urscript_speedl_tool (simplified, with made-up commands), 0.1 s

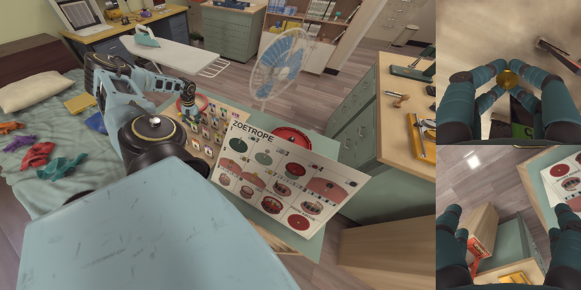R 424 267 -68, 0 100 0, -52 0 85, 112, tips 19 -66 131, 19 66 131, -19 66 131, -19 -66 131. L -140 582 572, 0 100 0, 99 0 -13, 1, tips 19 8 130, 19 -10 131, -19 -10 130, -19 7 130. Base. Head 59 54. Camera 623, 0 81 59, 100 0 0

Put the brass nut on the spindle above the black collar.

right: speedl(in_tool([0.000, 0.000, 0.000, 0.00, 0.00, 0.00]), a=5)
right: rq_move(0)
right: set_thumb([0.000, 0.000, 0.000])
right: set_index([0.000, 0.000, 0.000])
right: set_middle([0.000, 0.000, 0.000])
right: set_ring([0.000, 0.000, 0.000])
left: speedl(in_tool([-0.002, 0.007, -0.215, 0.00, 0.00, -0.04]), a=5)
left: rq_move(255)
left: set_thumb([0.000, 0.000, 0.000])
left: set_index([0.000, 0.000, 0.000])
left: set_middle([0.000, 0.000, 0.000])
left: set_ring([0.000, 0.000, 0.000])
set_base([0.000, 0.000, 0.00])
set_head([0.00, 0.00])
